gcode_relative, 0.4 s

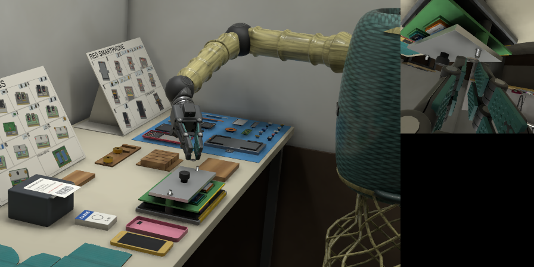R 582 155 913, -33 80 -50, -92 -38 0, 14. Base. Camera 373 1862 1494, 11 -95 -30, -99 -13 7

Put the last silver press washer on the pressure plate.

G91 G1 X-8.3 Y0.0 Z-0.5 A0.0 B0.0 C0.0 S13.0
